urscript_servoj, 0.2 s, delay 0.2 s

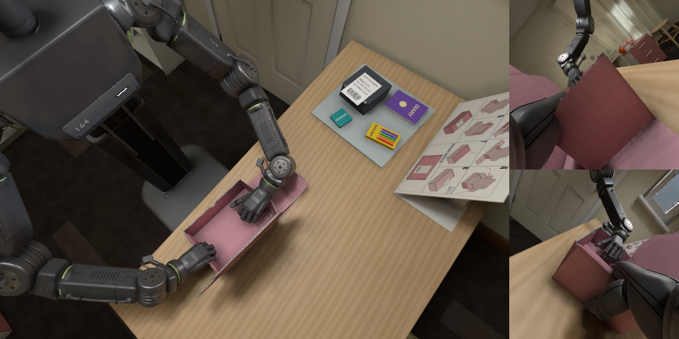R joints 33 39 -59 84 94 -49 -70, 447 -107 800, 3 17 -99, 8 98 17, 4, tips 13 31 104, 18 47 104, 3 48 104, -11 49 101, -24 51 92. L joints 28 27 -46 66 106 -59 -99, 462 70 784, 6 -41 -91, 5 91 -41, 0, tips 56 -75 72, 19 -49 97, 4 -48 98, -10 -48 99, -25 -44 85. Torso joints 793. Base. Camera 656 -3 1669, -30 21 -93, 73 67 -8
servoj([0.5689, 0.6879, -1.0361, 1.4673, 1.6418, -0.8567, -1.2185]) # right
rq_move(241) # right
set_thumb([0.013, 0.031, 0.104]) # right
set_index([0.018, 0.047, 0.104]) # right
set_middle([0.003, 0.048, 0.104]) # right
set_ring([-0.011, 0.049, 0.101]) # right
set_little([-0.024, 0.051, 0.092]) # right
servoj([0.4833, 0.4658, -0.8114, 1.1452, 1.8579, -1.0372, -1.7238]) # left
rq_move(255) # left
set_thumb([0.056, -0.075, 0.072]) # left
set_index([0.019, -0.049, 0.097]) # left
set_middle([0.004, -0.048, 0.098]) # left
set_ring([-0.010, -0.048, 0.099]) # left
set_little([-0.025, -0.044, 0.085]) # left
set_torso([0.793])
set_base([0.000, 0.000, 0.0000])

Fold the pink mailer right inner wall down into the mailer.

servoj([0.5516, 0.6519, -1.0298, 1.3928, 1.6730, -0.8539, -1.2753]) # right
rq_move(255) # right
set_thumb([0.015, 0.048, 0.097]) # right
set_index([0.018, 0.044, 0.103]) # right
set_middle([0.004, 0.045, 0.103]) # right
set_ring([-0.010, 0.048, 0.100]) # right
set_little([-0.023, 0.050, 0.092]) # right
servoj([0.4892, 0.4489, -0.8161, 1.1081, 1.8549, -1.0413, -1.7370]) # left
set_index([0.019, -0.050, 0.098]) # left
set_middle([0.004, -0.052, 0.104]) # left
set_ring([-0.010, -0.047, 0.098]) # left
set_little([-0.026, -0.044, 0.085]) # left
set_torso([0.791])
set_base([0.000, 0.000, 0.0003])
